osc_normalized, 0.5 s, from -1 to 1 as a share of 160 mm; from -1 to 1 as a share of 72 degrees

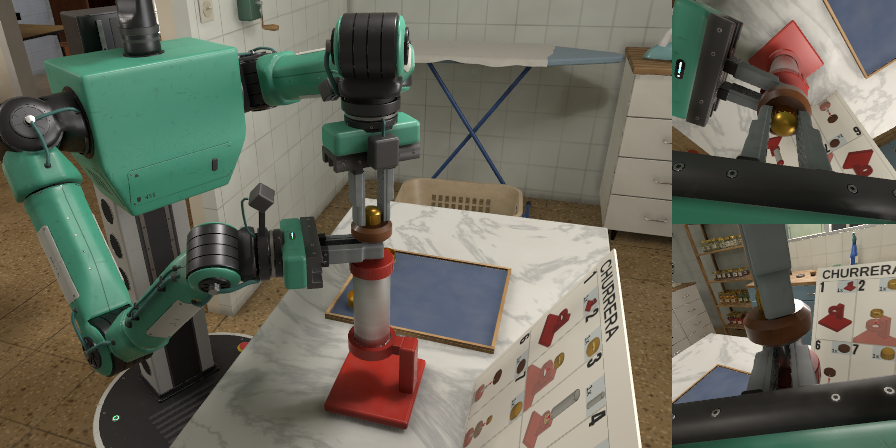R 704 -14 252, 57 82 -3, 82 -57 0, 12. L 703 -15 303, 0 0 -100, 35 94 0, 24. Base. Camera 1165 -476 633, -67 58 -47, 67 74 -3

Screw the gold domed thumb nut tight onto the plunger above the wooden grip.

[-0.018, -0.025, 0.002, 0.001, 0.001, -0.002, 0.18, -0.016, 0.008, 0.042, 0.000, 0.001, 0.008, 0.13, 0.000, 0.000, 0.000]
